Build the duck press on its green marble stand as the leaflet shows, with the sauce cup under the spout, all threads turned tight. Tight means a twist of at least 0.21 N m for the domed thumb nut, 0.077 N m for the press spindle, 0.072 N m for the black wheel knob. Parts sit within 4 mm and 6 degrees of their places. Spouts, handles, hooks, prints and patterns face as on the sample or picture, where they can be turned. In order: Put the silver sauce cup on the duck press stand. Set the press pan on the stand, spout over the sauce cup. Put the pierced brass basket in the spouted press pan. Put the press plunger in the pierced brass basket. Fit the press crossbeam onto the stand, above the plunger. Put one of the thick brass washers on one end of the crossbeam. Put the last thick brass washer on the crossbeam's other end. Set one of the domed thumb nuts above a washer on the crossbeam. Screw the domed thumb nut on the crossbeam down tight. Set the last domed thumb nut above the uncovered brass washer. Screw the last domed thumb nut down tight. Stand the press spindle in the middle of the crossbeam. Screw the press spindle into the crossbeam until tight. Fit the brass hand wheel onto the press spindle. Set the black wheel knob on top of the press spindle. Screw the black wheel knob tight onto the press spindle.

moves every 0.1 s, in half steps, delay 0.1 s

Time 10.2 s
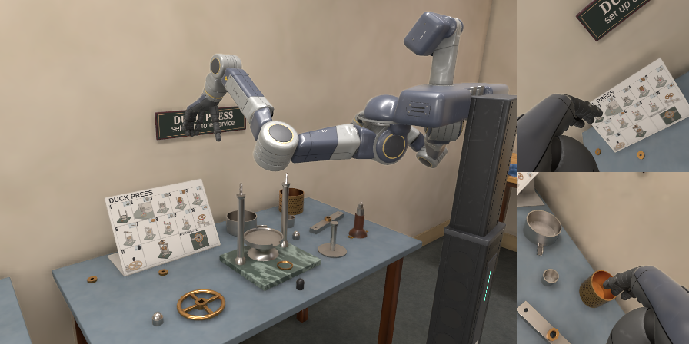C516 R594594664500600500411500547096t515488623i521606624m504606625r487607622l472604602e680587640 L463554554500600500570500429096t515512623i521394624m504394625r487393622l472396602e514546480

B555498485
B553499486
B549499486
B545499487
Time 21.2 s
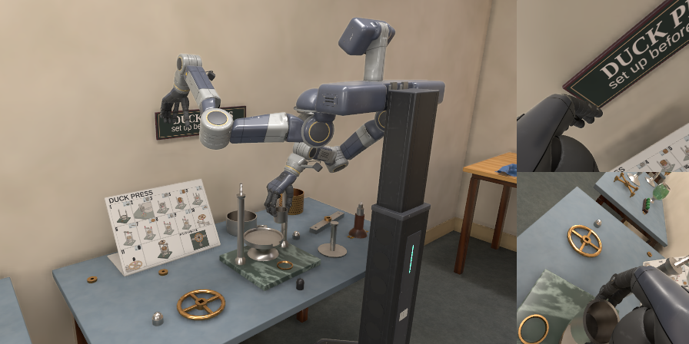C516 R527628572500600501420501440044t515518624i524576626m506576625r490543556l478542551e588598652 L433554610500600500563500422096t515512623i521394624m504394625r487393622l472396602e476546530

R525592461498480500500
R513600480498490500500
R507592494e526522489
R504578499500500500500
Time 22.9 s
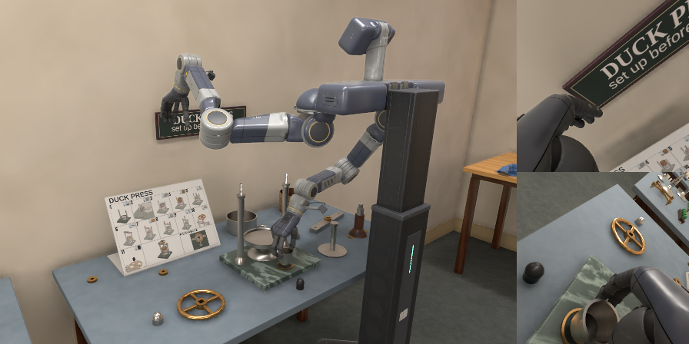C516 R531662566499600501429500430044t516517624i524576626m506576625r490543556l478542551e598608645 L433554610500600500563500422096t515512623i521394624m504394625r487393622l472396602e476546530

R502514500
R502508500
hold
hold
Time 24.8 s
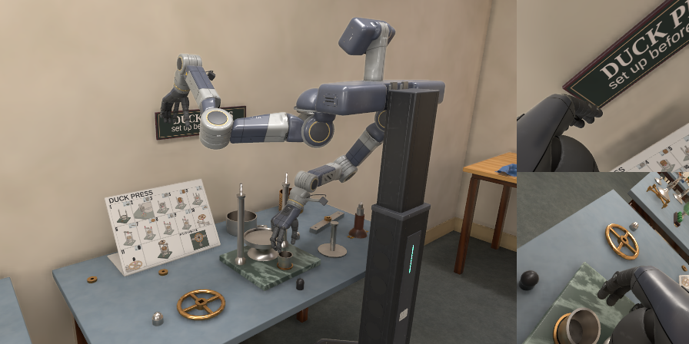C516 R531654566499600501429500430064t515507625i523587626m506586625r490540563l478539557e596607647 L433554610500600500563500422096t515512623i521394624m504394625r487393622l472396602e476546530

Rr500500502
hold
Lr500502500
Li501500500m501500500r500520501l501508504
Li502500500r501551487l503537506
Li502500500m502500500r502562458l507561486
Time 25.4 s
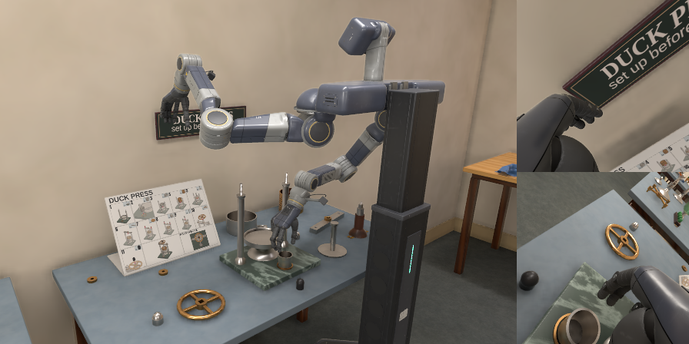C516 R531654565499600501429500430064t515507625i523587626m506586625r490540566l478539560e596607647 L433554610500600500563500422096t515512623i521394624m504394625r487395622l472396602e476546530

Lr502542447l506553460
Lr502515462l505527456
Ll501504474
Ll500500491
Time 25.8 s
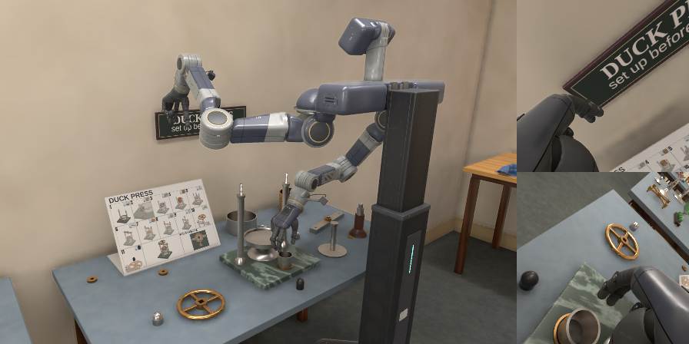C516 R531654565499600501429500430064t515507625i523587626m506586625r490540566l478539560e596607647 L433554610500600500563500422096t515512623i523394624m506394625r490460572l479462572e476546530

R504496501 L505496497t500496501i501507501m500504500r500500497l500499494
R507480504 L512492481500504500500t500488501i501515501m500512500
R511460510 L524488465500508500500i500514501m500512500
R510438524500500498500 L554484459t500487500i500511500m500512500
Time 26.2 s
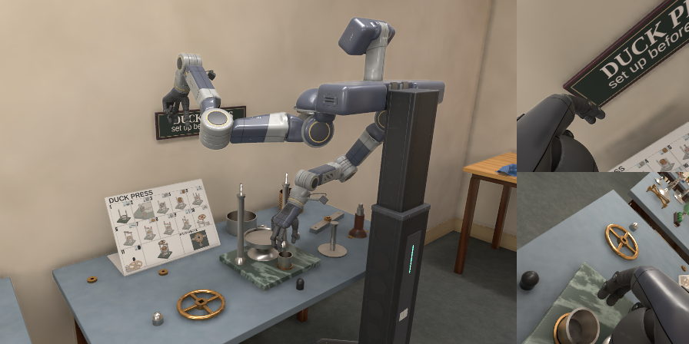C516 R532653566499600501429500430064t515507625i523587626m506586625r490540566l478539560e596607647 L434554608500600500562500421092t515507624i524403626m506399625r490460567l479461560e476546529

R509420537 L579484461498502499500t500488500i500511500m500512500e512502460
R511408543501500498500e487466538 L597486475497498497500t500487500i500511500m500512500e512496466
R512404546e481464540 L608490487497494497500t500487500i500511500m500512500e509492477
R510404547501500498500 L610494494497492497500t500488500i500512500m500512500e507488486
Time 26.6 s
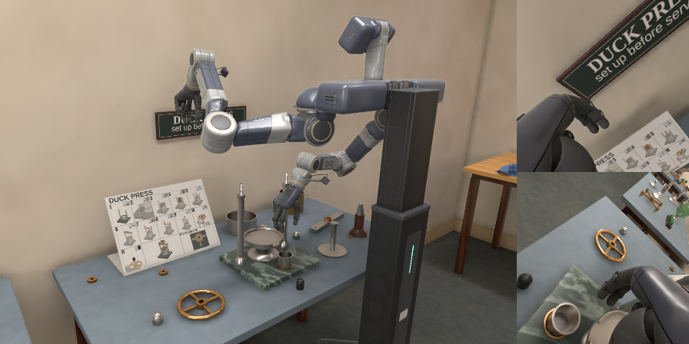C516 R533638572500600501429500430064t515507625i523587626m506586625r490540566l478539560e595602654 L446551601501600499560499420064t515493624i524416626m506413625r490460567l479461559e479547521

R508402547501500498500 L611492496497490497500t500490500i500511500m500512500e509466485
R508404547 L611492496497490495500t500491500i500506500m500505500e513446480
R508404547501498496500 L611496498495490495500t500498500i500503500m500505500e514436488
R504404548 L608508511495490495500t500497500m500503500e496460524
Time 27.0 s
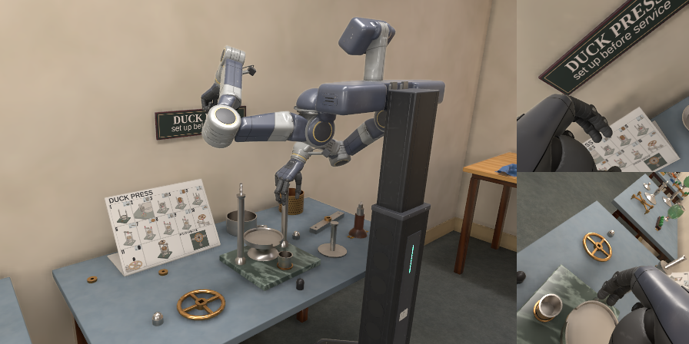C516 R535617583501600502429502430064t515507625i523587626m506586625r490540566l478539560e592593662 L470550600503600497565496424035t515479624i524430626m506428625r490460567l479461559e481540516

R499406552501498498500 L596522529495490495500i500503499r500500499e474494567
R494410557501496498500 L560540555497492495500t501490498i499506499m500505499r500500498l500500498e465520589
R491414562501494498500 L523558575497494495500t500498500i500501500m500502500r500500499l500501500e474518583
R492432574501498498500 L498566581497498495500t500501500i500498500m500499500l500500501e485508562
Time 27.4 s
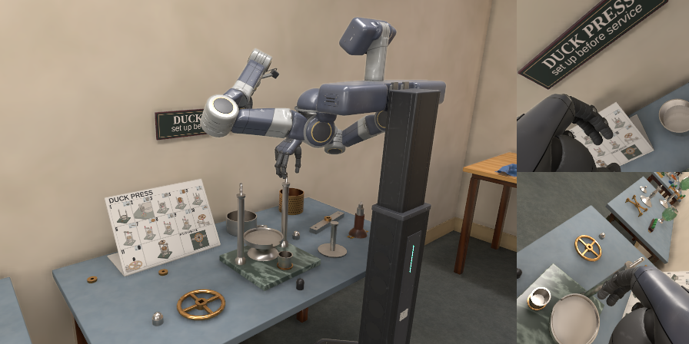C516 R535596594503600502430503429064t515507625i523587626m506586625r490540566l478539560e588581668 L491553604506600494570492429028t515476624i524433625m506431625r490460566l479461559e478537527

R496458588501502496500 L485564578497498497500m500498500r500500501e489508554
R500494595501504496500 L481564579498498499500i500498500
R504524598501508498500 L480566582
R506544597501510498500 L478566582500500498500
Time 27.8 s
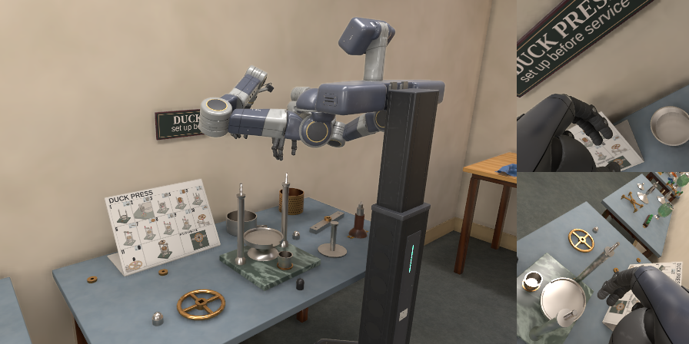C516 R532584612505600503431506428064t515507625i523587626m506586625r490540566l478539560e593576674 L489568622510599491572487432027t515475624i524432625m506432625r490460566l479461560e474539541

R505552594503512497500 L477566580498498499500e499524562
R505552592503512497500e554524509 L477568578498498499500e502524565
R505552592503512497500 L475566579e505528567
R507552591503512497500e529510499 L476570576500500498500e510530563
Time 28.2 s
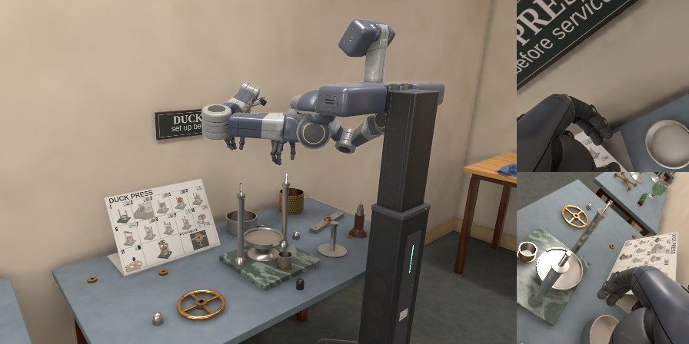C516 R533595636508600504425508435064t515507625i523587626m506586625r490540566l478539560e606583678 L483585642512599489572484433028t515475624i524432625m506432625r490460566l479461560e474546556

R506554589503510497500e537518501 L479576571500498498500
R505552592503510497500 L480582561500498500500
R505552592503512497500 L483590548500500500500
R507552591503512497500 L489600530500500500500
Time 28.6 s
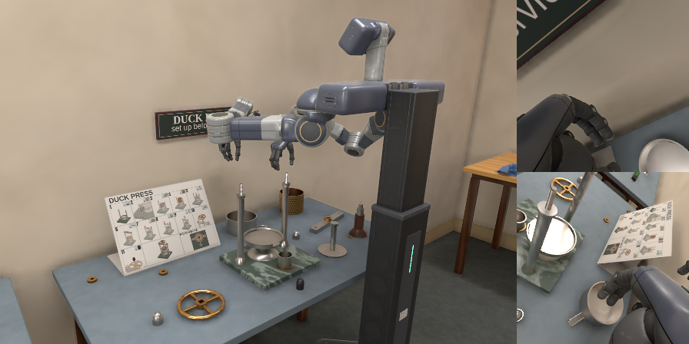C516 R534607657511599505420512442064t515507625i523587626m506586625r490540566l478539560e616587678 L478602658514598487573481434028t515475624i524432625m506432625r490460566l479461560e476553569

R507550591503512497500 L493604514e514552515
R504550590504512499500 L495606505e512546507
R504552590504510499500 L498606499e514548505
R505552592503510497500 L500606498e516550506
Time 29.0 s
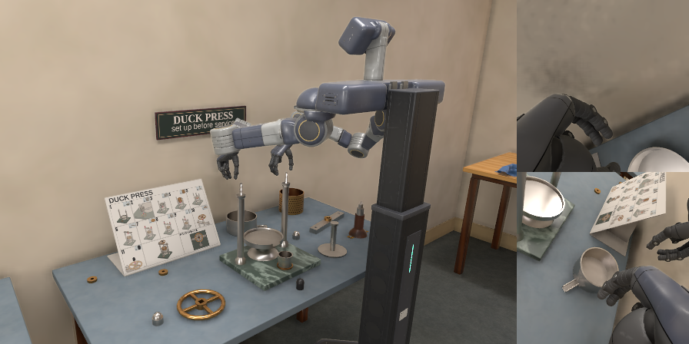C516 R534617675514599505416515449064t515507625i523587626m506586625r490540566l478539560e620588678 L477622663514598487573481434028t515475624i524432625m506432625r490460566l479461560e479564573

R504550590505512497500 L501604498
R503544578506510499500 L501592498
R502536565504508499500 L501576498
R504526548502506500500 L501554498
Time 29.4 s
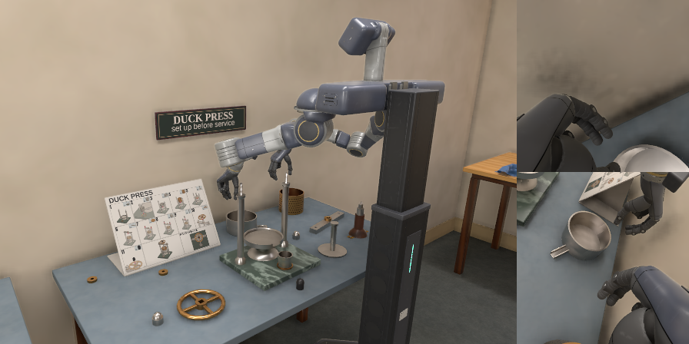C516 R535630697517598507412518457064t515507625i523587626m506586625r490540566l478539560e618587678 L476648663514598487573481434028t515475624i524432625m506432625r490460566l479461560e483575574

R504516530502504500500 L501534498
R501506512 L500516498
R500500502 L501504498
Le500494506
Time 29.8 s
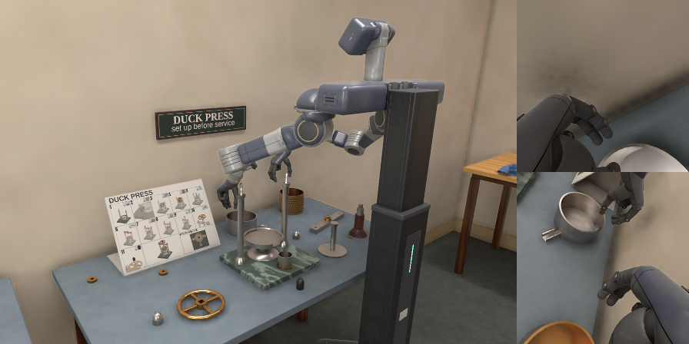C516 R535635705518598507410519460064t515507625i523587626m506586625r490540566l478539560e616585679 L476657663514598487573481434028t515475624i524432625m506432625r490460566l479461560e486579575

hold
hold
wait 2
R501498496 L500498498
hold
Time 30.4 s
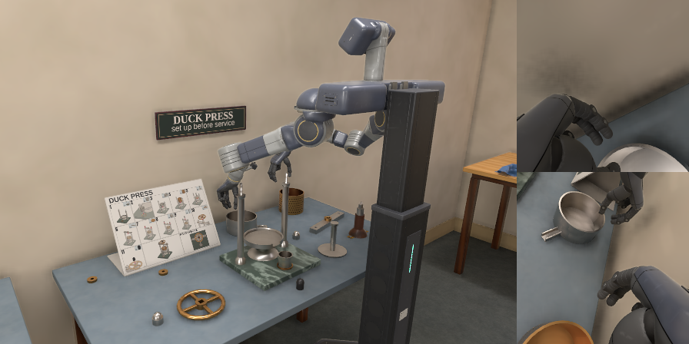C516 R535635705518598507410519460064t515507625i523587626m506586625r490540566l478539560e616585679 L476657663514598487573481434028t515475624i524432625m506432625r490460566l479461560e485579575

L500498498
hold
hold
L502510500
L502522500
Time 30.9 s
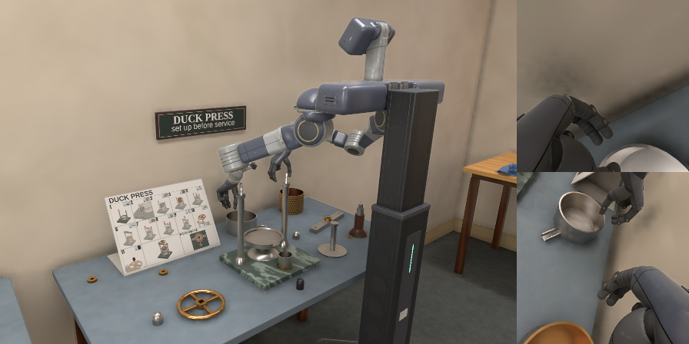C516 R535635705518598507410519460064t515507625i523587626m506586625r490540566l478539560e616585679 L476657663514598487573481434028t515475624i524432625m506432625r490460566l479461560e485579575

L502532500
L500536500
L502536500
L502532500
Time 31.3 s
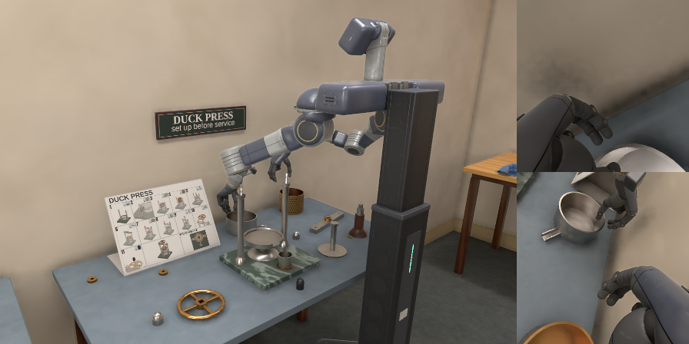C516 R535635705518598507410519460064t515507625i523587626m506586625r490540566l478539560e616585679 L476664663514598487573481434028t515475624i524432625m506432625r490460566l479461560e488582577

L501522498
L501514498
L501506498
hold
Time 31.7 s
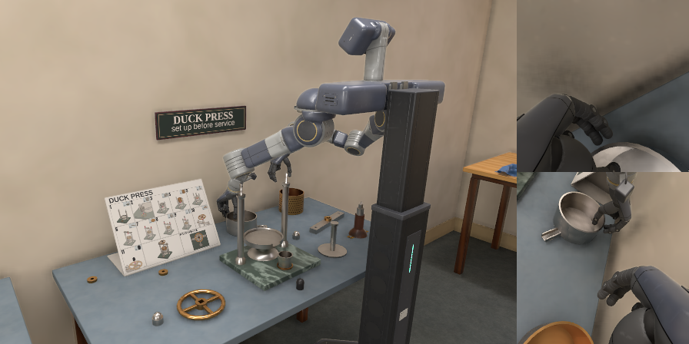C516 R535635705518598507410519460064t515507625i523587626m506586625r490540566l478539560e616585679 L476669663514598487573481434028t515475624i524432625m506432625r490460566l479461560e490585578

hold
hold
L502500500t500495500i500504500m500504500
hold
L501500498i500504500m500504500
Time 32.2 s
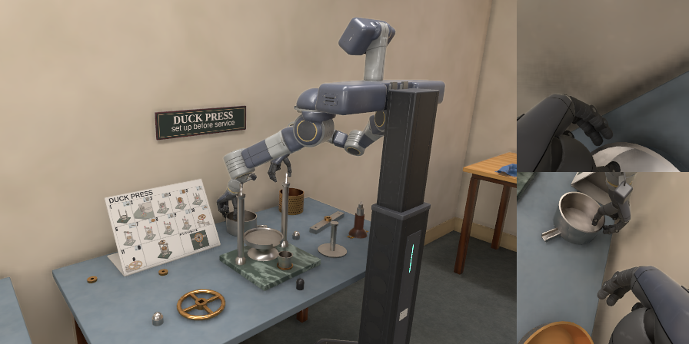C516 R535635705518598507410519460064t515507625i523587626m506586625r490540566l478539560e616585679 L476670663514598487573481434024t515473624i524434625m506434625r490460566l479461560e490585578

Lt500496500i500504500m500504500
Li500504500m500504500
Lt500497500i500504500m500504500
Lt500497500i500505500m500504500
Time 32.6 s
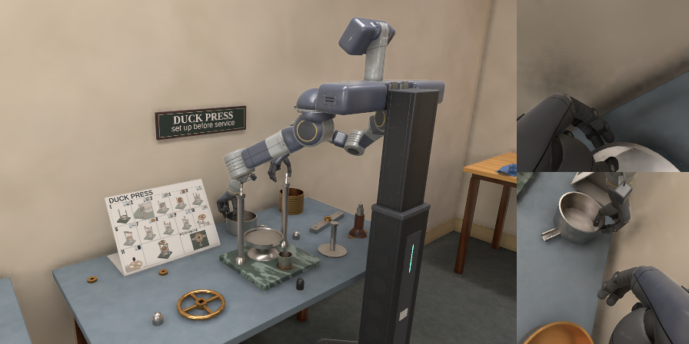C516 R535635705518598507410519460064t515507625i523587626m506586625r490540566l478539560e616585679 L476670663514598487573481434014t515468624i524439625m506439625r490460566l479461560e490585578

Lt500497500i500505500m500504500
Lt499496500i500505500m500504500
Lt499496500i500505500m500504500
Lt500496500i500505500m500504500
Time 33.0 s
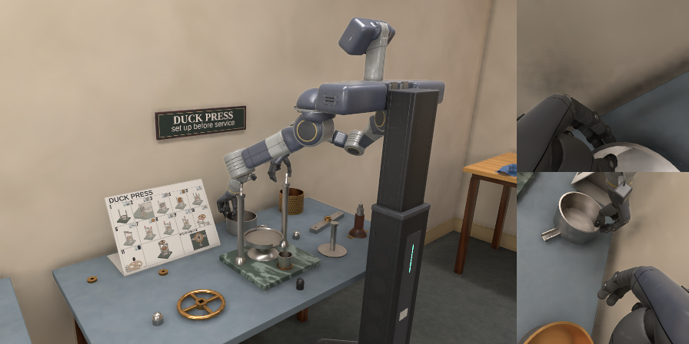C516 R535635705518598507410519460064t515507625i523587626m506586625r490540566l478539560e616585679 L476670663514598487573481434005t515464624i524445625m506443625r490460566l479461560e490585578

Lt500496500i500504500m500505500
Lt500496500
Lt502485494i498508496m500506496r500499499l500500499
Lt504469484i496515492m499513491r500500497l501500497
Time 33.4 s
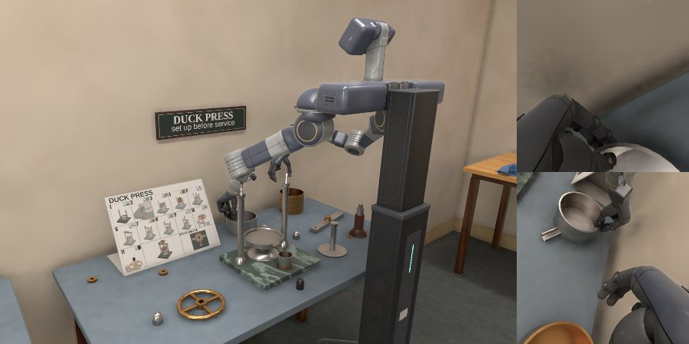C516 R535635705518598507410519460064t515507625i523587626m506586625r490540566l478539560e616585679 L476670663514598487573481434000t515462625i524448626m506447626r490460566l479461560e490585578

Lt507458474i494521489m498519487
Lt506460475i493520489r500500497
Lt506460475i492520490m498520488r500500497l501500498
Lr500500497l500500498
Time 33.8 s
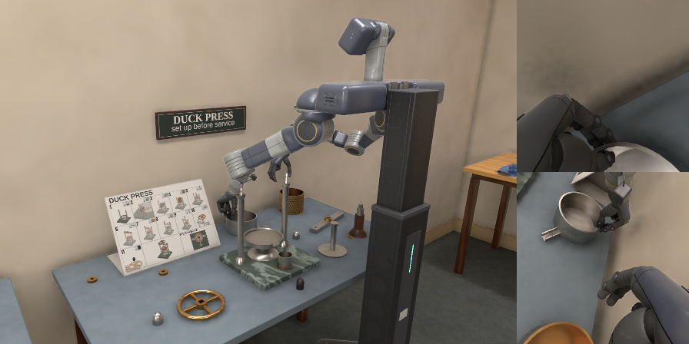C516 R535635705518598507410519460064t515507625i523587626m506586625r490540566l478539560e616585679 L476670663514598488573481434000t515460624i524449625m507447624r490460563l479461557e490585578

L501494498t507460475r500500497l500500498
L501476498r500500497l500500498e492486502
L501452498500502500500e483474496
L508424490501510498500i494521489m499520487r500499498l500499498e472468478
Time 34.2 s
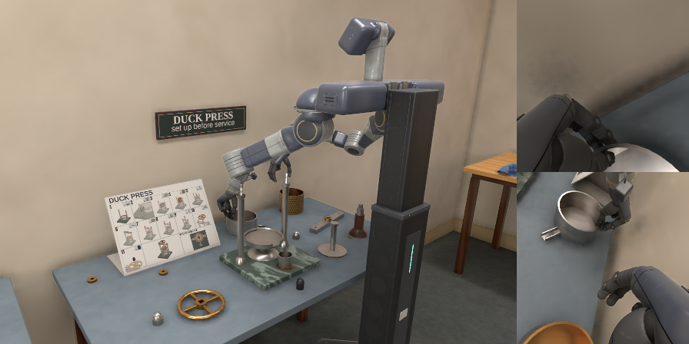C516 R535635705518598507410519460064t515507625i523587626m506586625r490540566l478539560e616585679 L476667663513598488573482434000t514460624i524449625m505447625r491460559l479461554e489584578

L517410479501520498500e466464463
L524402473501530496500
L529412468501536496500i494522488r499499499l500499498
L532424463501538496500
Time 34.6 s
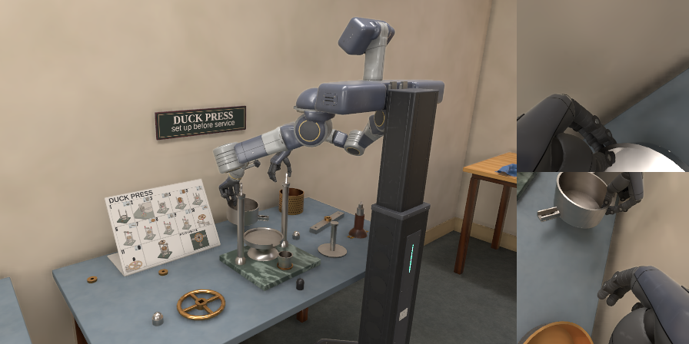C516 R535635705518598507410519460064t515507625i523587626m506586625r490540566l478539560e616585679 L479652660512599488563484424000t515460624i523449626m506447625r491459558l479460553e482577568

L537434458499538494500e480474454
L540442446499538496500r500499499l500499500e481470451
L545452435499538496500e486474444
L552464421498534499500e492484436
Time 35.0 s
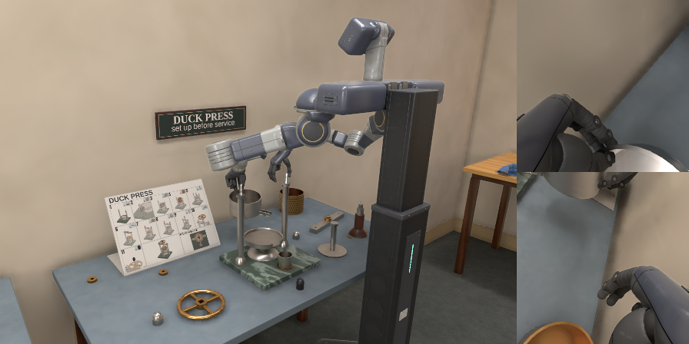C516 R535635705518598507410519460064t515507625i523587626m506586625r490540566l478539560e616586679 L487638650509599488538485409000t515460624i524449625m506447625r490458557l478459551e478572555

L558476411496532501500e497486433
L558488405494530501500e501486432
L558494405494528501500e505486433
L558496405494528501500e510486433
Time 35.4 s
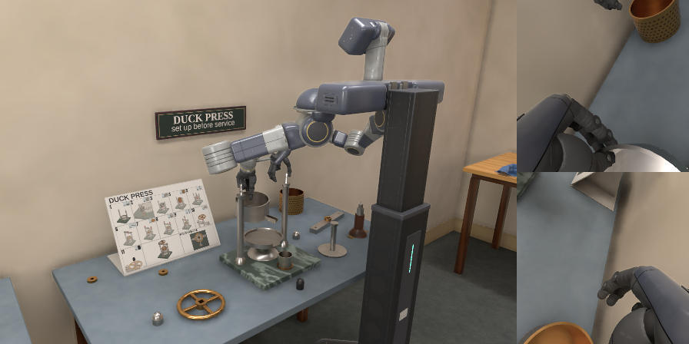C516 R535635705518598507410519460064t515507625i523587626m506586625r490540566l478539560e616585679 L500634629503599486512486402000t515460624i524449625m506447625r490458556l478458551e478569538

L557496407494526500500e511478437
L550498415492524500500e509474448
L542500431492520502500e509482463
L528508456494512501500e506490482
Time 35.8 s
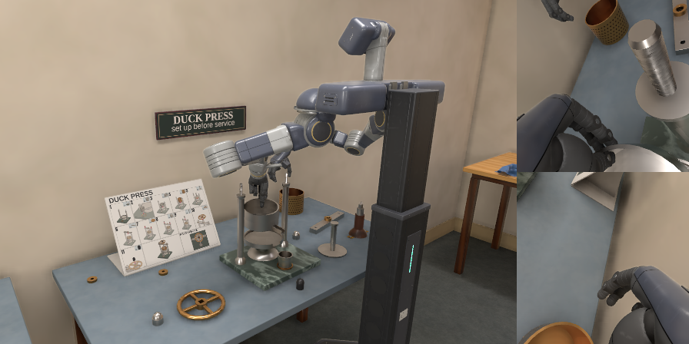C516 R535635705518598507410519460064t515507625i523587626m506586625r490540566l478539560e615585679 L510634611500599484495484401000t515460624i524449625m506447625r490458556l478458551e481566521

L517514477494506500500e499496496
L508508492e496500507
Le495500512
L502494500494500501500
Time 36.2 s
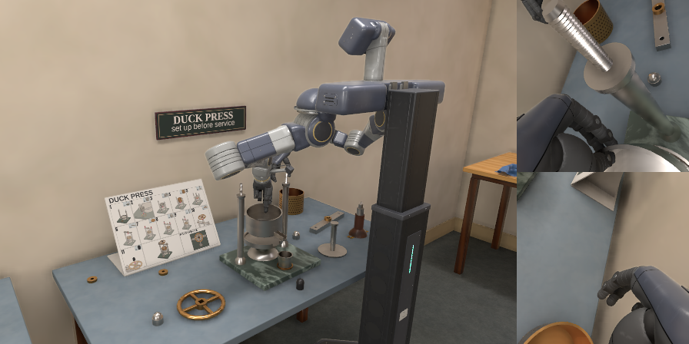C516 R535635705518598507410519460064t515507625i523587626m506586625r490540566l478539560e615585679 L514637605498599483489483402000t515460624i524449625m506447625r490458556l478458551e483566517

R503498497
hold
hold
hold
L502496500494500501500
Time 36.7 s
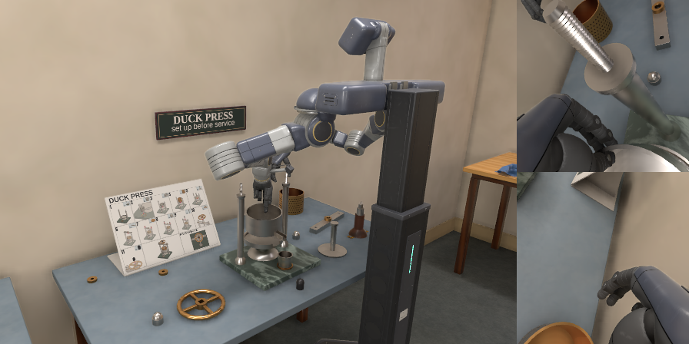C516 R535635705518598507410519460064t515507625i523587626m506586625r490540566l478539560e615585679 L514637605498598482489482402000t515460624i524449625m506447625r490458556l478458551e483566517

hold
hold
hold
L503498497490500501500
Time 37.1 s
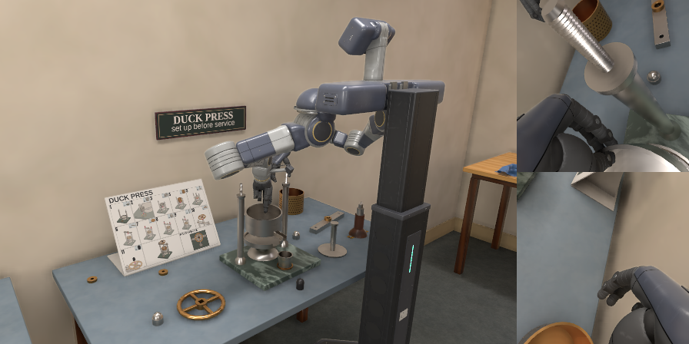C516 R535635705518598507410519460064t515507625i523587626m506586625r490540566l478539560e615585679 L514637605498598482489482402000t515460624i524449625m506447625r490458556l478458551e483566518

L505502497486500502500
L504516499484500502500
L504528499484500502500
L503534497e493514522
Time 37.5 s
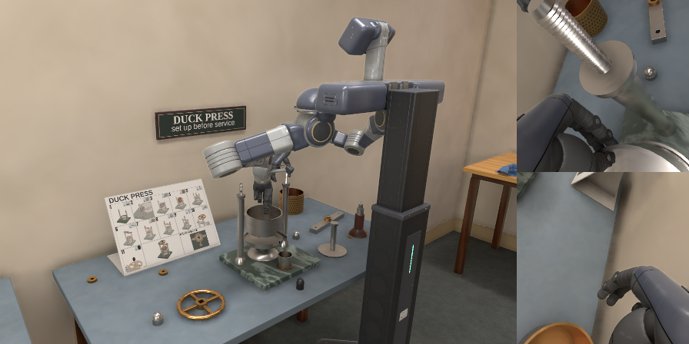C516 R535635705518598507410519460064t515507625i523587626m506586625r490540566l478539560e615585679 L514639605497597476489475404000t515460624i524449625m506447625r490458556l478458551e481567522

L503532497e499516511
L504526499e498512509
L502514500e496506509
L502504500e494500510
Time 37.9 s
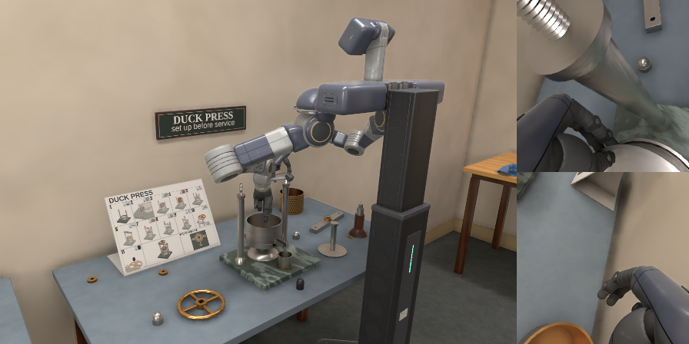C516 R535635705518598507410519460064t515507625i523587626m506586625r490540566l478539560e615585679 L514648604497596473489473404000t515460624i524449625m506447625r490458556l478458551e482571524

Le496496507
hold
hold
L502502500500500500500t503478490i496511495m499511494
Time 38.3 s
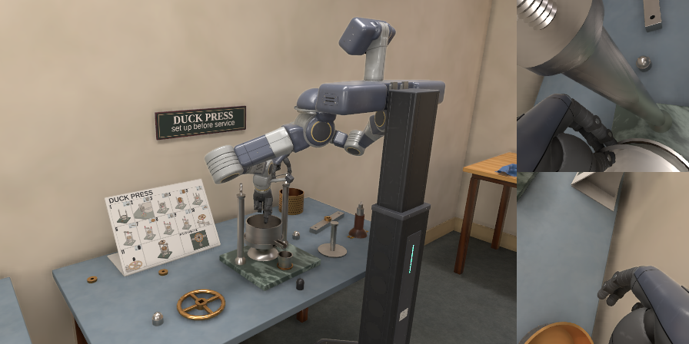C516 R535635705518598507410519460064t515507625i523587626m506586625r490540566l478539560e615585679 L514648604497596473489473404000t515460624i524449625m506447625r490458556l478458551e482571524

Lt499500500i500501500m500501500
L501500498t500501500i501498500m500498500
L501498498t501502500i501497500m501496501
Lt501502500i500496500m500495500
